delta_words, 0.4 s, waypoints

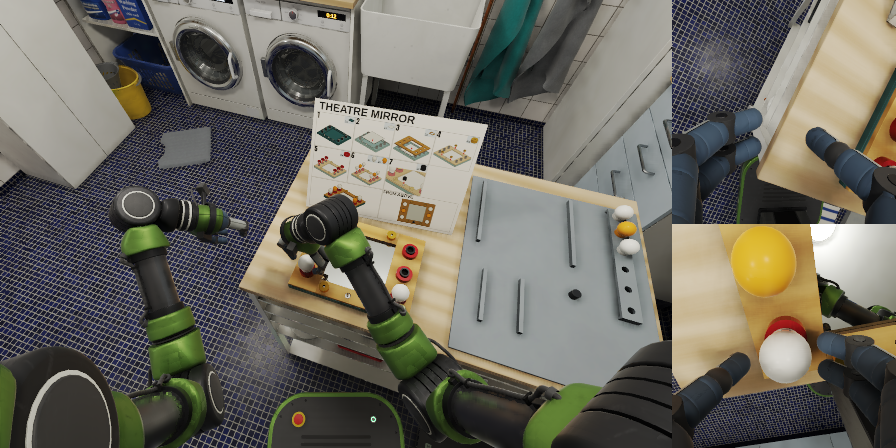R -72 710 351, 0 100 0, 91 0 -43, 49, tips 0 -34 145, 12 32 146, -12 33 147. L -248 681 407, 19 94 28, 98 -21 5, 32, tips 0 25 146, 12 -24 147, -12 -24 146. Base. Head 0 57. Camera 792, 0 84 54, 100 0 0

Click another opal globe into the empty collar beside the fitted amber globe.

R right 26 up 24 away 2 cw 1t500500500i500500500m500500500 L right 0 close 1t500500500i500500500m500500500
